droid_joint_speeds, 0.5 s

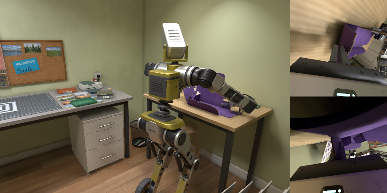R joints 46 40 -54 67 128 -62 91, 530 -139 37, 13 91 -39, -99 14 0, 2. L joints 73 47 -76 80 111 -77 20, 499 176 98, -8 -57 -82, -11 -81 57, 9. Torso joints 356. Base. Camera -928 -712 531, 67 68 -29, 71 -70 1

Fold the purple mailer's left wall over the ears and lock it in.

[0.01, -0.01, 0.00, -0.02, 0.00, -0.02, -0.01, 1.00, 0.06, 0.36, -0.18, 0.76, -0.40, 0.46, 1.19, 0.51, 0.000, 0.000, 0.000, 0.000]
